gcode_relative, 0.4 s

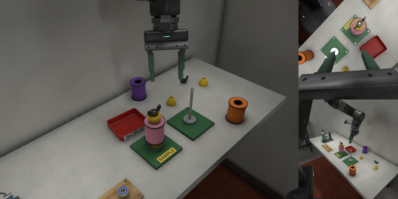R 519 240 189, -29 9 -95, 30 95 0, 66. Base. Camera -10 478 552, 75 -26 -61, -35 -94 -3

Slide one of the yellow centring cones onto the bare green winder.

G91 G1 X66.3 Y-41.7 Z-54.5 A2.0 B5.9 C-6.1 S55.0
